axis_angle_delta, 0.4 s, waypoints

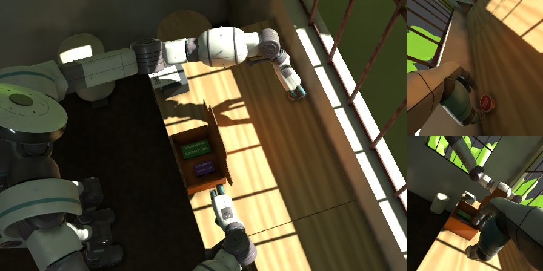R 590 -247 932, 1 33 -94, 5 94 34, 62, tips 21 17 153, 30 99 154, 6 100 155. L 1017 158 857, 34 11 -93, -26 96 1, 61, tips 21 -17 153, 30 -98 155, 6 -99 155. Base. Camera 461 -679 2644, 8 38 -92, 96 -28 -3

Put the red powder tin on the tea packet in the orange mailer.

right position: 0.0 0.0 0.0; thumb: 0.0 0.0 0.0; index: 0.0 0.0 0.0; middle: 0.0 0.0 0.0
left position: 0.9 0.0 -1.5; rotation: -0.17 0.49 0.85 13.8; gripper: 6.7; thumb: 0.0 0.2 0.0; index: 0.0 -0.4 0.0; middle: 0.0 -0.3 0.0
base: 0.0 0.0 0.0
